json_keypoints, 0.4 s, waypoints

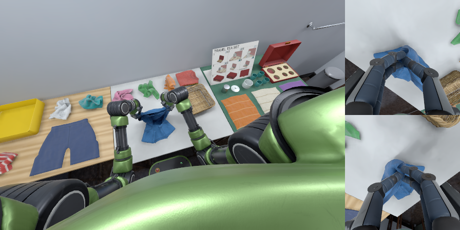R 482 -93 956, 6 0 -100, -74 -67 -5, 0, tips 0 -6 146, 12 5 147, -12 4 147. L 485 107 955, 7 0 -100, 73 -68 5, 0, tips 0 6 144, 12 -2 146, -12 -3 146. Base. Camera 93 -17 1658, 42 -12 -90, -27 -96 0
{"right": {"points": [474.5, -92.4, 1075.6, 489.7, -86.1, 956.3, 474.9, -99.5, 955.4], "thumb": [0.0, -6.3, 145.8], "index": [11.5, 4.9, 147.5], "middle": [-11.5, 4.4, 146.8]}, "left": {"points": [477.1, 107.0, 1074.7, 492.6, 100.5, 955.4, 477.9, 114.1, 954.5], "thumb": [0.0, 6.1, 144.2], "index": [11.5, -2.4, 146.1], "middle": [-11.5, -2.8, 146.2]}, "base": [0.0, 0.0, 0.000]}

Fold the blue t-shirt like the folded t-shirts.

{"right": {"points": [549.3, -93.6, 1063.6, 556.4, -88.1, 943.5, 539.9, -99.4, 943.7], "thumb": [0.0, 23.0, 127.2], "index": [11.5, -19.1, 133.5], "middle": [-11.5, -17.9, 134.2]}, "left": {"points": [552.5, 107.1, 1063.2, 559.5, 102.2, 943.1, 543.1, 113.6, 943.3], "thumb": [0.0, -19.5, 128.2], "index": [11.5, 18.8, 133.8], "middle": [-11.5, 17.2, 134.8]}, "base": [-0.1, 0.3, 0.000]}
